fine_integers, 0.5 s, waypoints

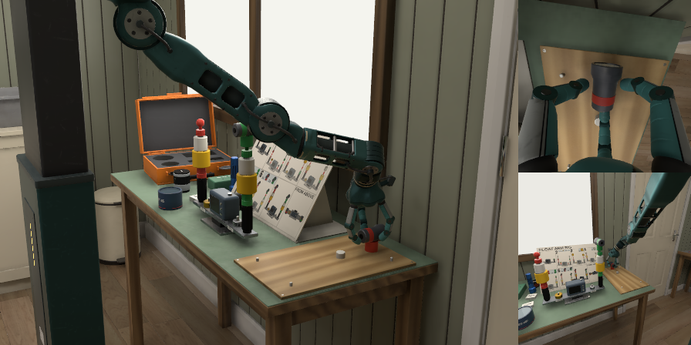R 625 -102 48, 14 0 -99, -39 -92 -6, 55, tips 0 -36 152, 31 18 152, -31 18 152. Base. Camera -346 -1297 635, 46 85 -27, 88 -48 0
62530,-10209,4785,-30367,6322,-2082,5513,0,-3588,15244,3100,1789,15247,-3110,1796,15213,0,0,0

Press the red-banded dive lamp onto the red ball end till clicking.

62512,-10206,4782,-30370,6319,-2073,2358,0,-1968,14956,1369,783,14762,-1375,787,14827,-5,0,3
